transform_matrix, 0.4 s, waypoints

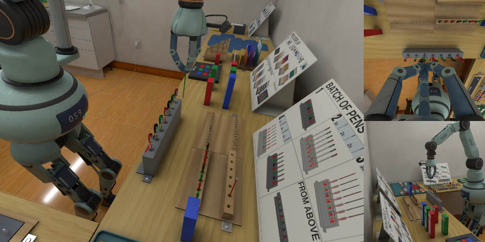R 446 56 1047, 1 -1 -100, -51 -86 0, 0, tips 0 -8 147, 7 4 147, -7 4 147. Base. Camera 548 -459 1270, -15 77 -62, 97 24 6
matrix: 0.863 -0.505 0.005 0.446 -0.505 -0.863 -0.005 0.056 0.007 0.002 -1.000 1.047; gripper: 0.000; thumb: 0.000 -0.008 0.147; index: 0.007 0.004 0.147; middle: -0.007 0.004 0.147
base: 0.000 0.000 0.000

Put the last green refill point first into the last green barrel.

matrix: 0.863 -0.505 -0.002 0.403 -0.505 -0.863 -0.001 0.094 -0.001 0.002 -1.000 1.046; thumb: 0.000 -0.006 0.146; index: 0.004 0.002 0.146; middle: -0.004 0.002 0.145
